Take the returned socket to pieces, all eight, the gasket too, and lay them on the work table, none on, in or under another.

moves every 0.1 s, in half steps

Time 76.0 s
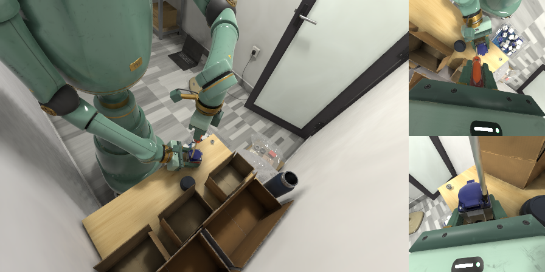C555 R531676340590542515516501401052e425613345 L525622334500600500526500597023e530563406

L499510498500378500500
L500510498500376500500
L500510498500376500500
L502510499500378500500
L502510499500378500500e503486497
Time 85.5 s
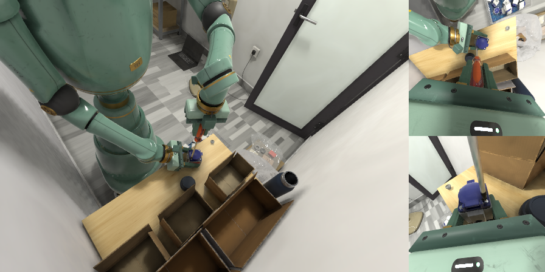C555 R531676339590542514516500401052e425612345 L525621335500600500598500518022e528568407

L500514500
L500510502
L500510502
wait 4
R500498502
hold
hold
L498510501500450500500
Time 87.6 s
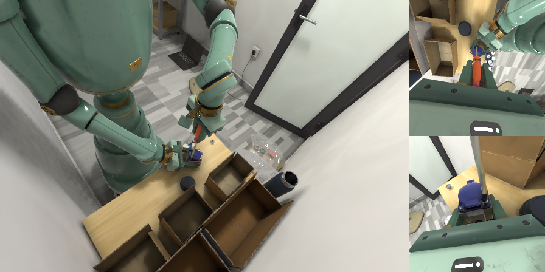C555 R531676340590542515516500401052e425612345 L525621333500600501432500573022e529563405

L504510501500378500500
L504510501498378500500
L503510503498376500500
L503510503500376500500
L503510503500378500500
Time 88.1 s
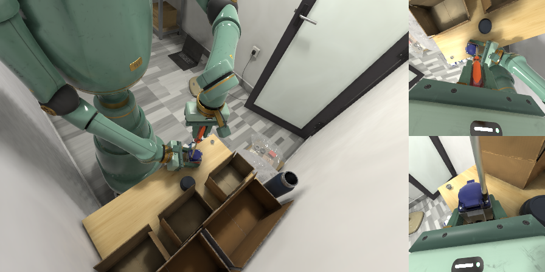C555 R531676340590542515516500401052e425612345 L526621333500600500404500472023e530560405

L503510503500378500500
L503510505500376500500
L501510504500376500500
L501510504500378500500
L500510506500376500500
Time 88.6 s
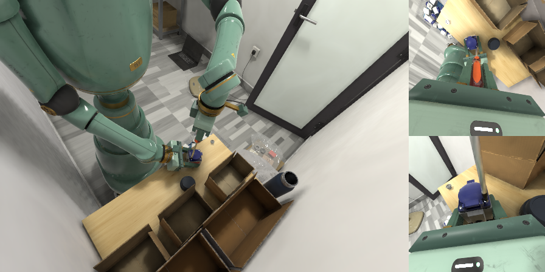C555 R531676340590542515516501401052e425612345 L526621334500600500483500401023e532556405

L499508506500386500500
L499498504500426500500
L500490502500478500500
L500488500500542500500
R498500500 L500492498500592500500
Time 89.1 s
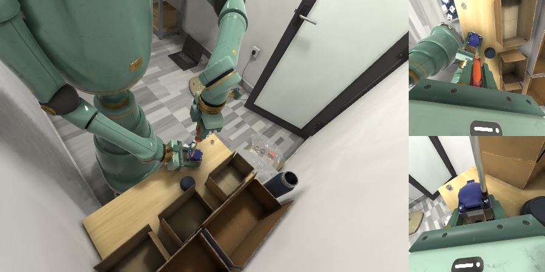C555 R531676340590542515516500401052e424612345 L526620334500600500522500403022e533554406

L499498498498614500500
L499500498498618500500
L499500498500620500500
L497500497500618500500
L497500497500620500500
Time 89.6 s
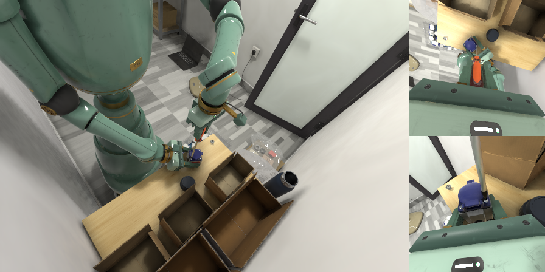C555 R531676340590542514516500401052e424612345 L526620334499600500424500435022e531558405

L496498499498620500500
L496498499498620500500
L496500501499618498500
L496500501500618498500
L496500501500620500500
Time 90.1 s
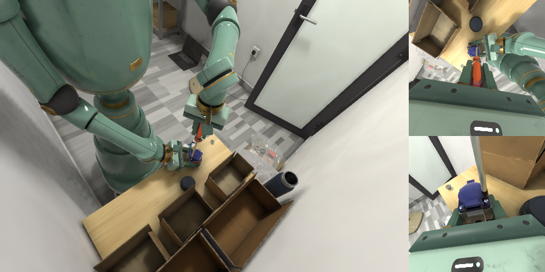C555 R531676340590542514516500401052e424612345 L525620333500600500409500540022e530562405

L498498501500618500500
L497500503498618500500
L497500503498618500500
L499500504500620500500
L499498504500620500500
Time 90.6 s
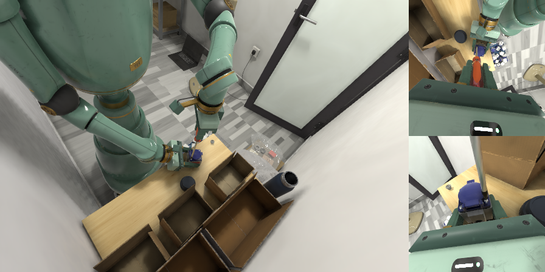C555 R531676340590542514516500401052e424612345 L525620334500600500496500600022e529565406

L499498504498618500500
L501498502498618500500
L501500502498618500500
L501500502500618500500
L501500502500610500500
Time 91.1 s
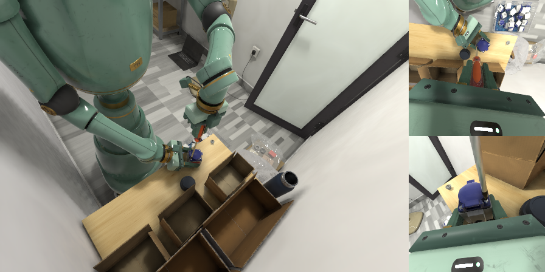C555 R531676340590542514516500401052e424612345 L525620335500600500588500548022e528568407

L501500502500570500500
L500502500498526500500
L500510500
L500514502
L498510500
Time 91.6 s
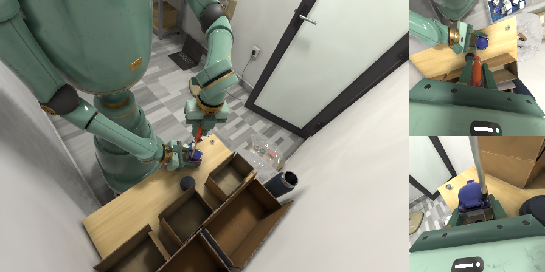C555 R531676340590542515516501401052e425612345 L525621335500600500598500518022e527569407

hold
hold
L500510502
L500510502500490500500
L500510502500450500500
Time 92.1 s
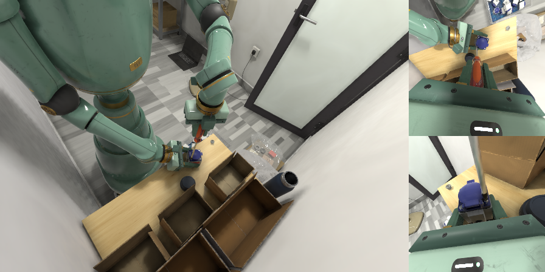C555 R531676340590542515516501401052e425612345 L525621335500600500598500521022e527569407

L498510501500406500500
L498510501500382500500
L498510500500376500500
L498510500500378500500
L499510498500378500500
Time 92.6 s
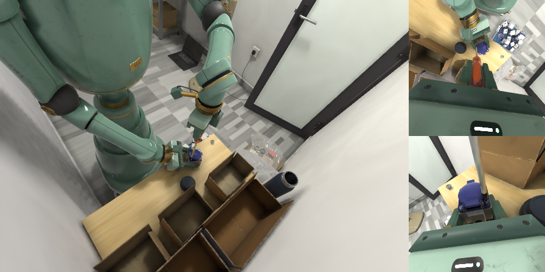C555 R531676340589542515516501401052e425612345 L525621334500600500536500593022e528567406

L500510498500378500500
L500510498500376500500
L500510498500376500500
L502510499500378500500e498504500
L502510500500376500500e500504502
